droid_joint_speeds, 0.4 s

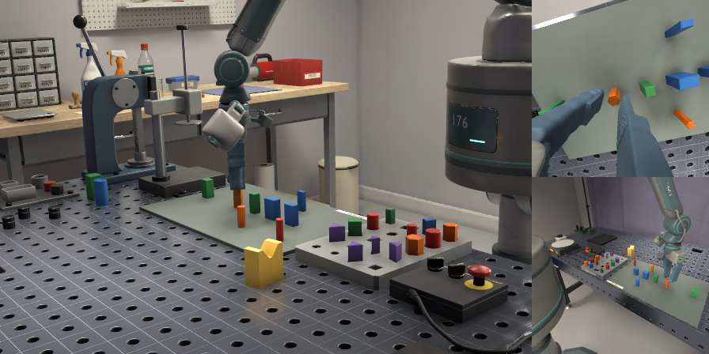R joints 23 65 84 0 31 -5, 598 -234 65, 0 0 -100, 31 95 0, 27. Torso joints 404. Base. Camera 1148 1090 425, -41 -88 -24, -90 43 -4

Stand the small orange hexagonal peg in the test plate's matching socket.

[0.01, 0.09, -0.05, 0.00, -0.04, -0.01, 0.70, 0.000, 0.000, 0.000, 0.000]
